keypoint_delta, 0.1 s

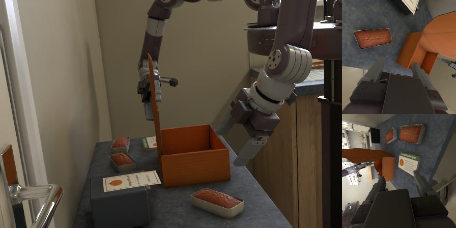R -86 294 1371, 8 53 -84, -34 81 48, 78. L 106 281 861, -46 79 40, -30 -57 77, 78. Base. Camera 398, -2 23 97, 100 9 0

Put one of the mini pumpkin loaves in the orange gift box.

R476497483525527514480503508 L497505480526510510481493489 B500500500
